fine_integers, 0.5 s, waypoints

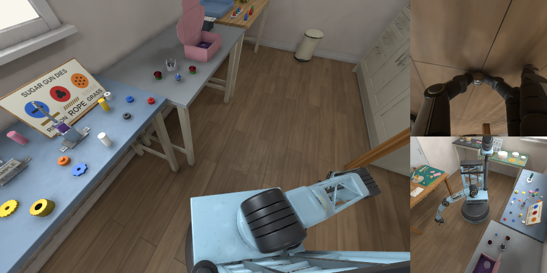R 199 -702 26, -34 6 -94, -31 -95 5, 20, tips 0 -25 175, 30 103 173, 0 19 177, -30 95 176. Base. Camera 12 195 1302, 58 -7 -81, -11 -99 0
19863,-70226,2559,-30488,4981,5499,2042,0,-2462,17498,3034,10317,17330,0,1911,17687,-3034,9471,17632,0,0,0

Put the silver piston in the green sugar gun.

19687,-70005,3559,-30497,4808,5423,603,0,-1557,17204,3034,10875,16970,0,404,17155,-3034,9453,17644,1,0,-7
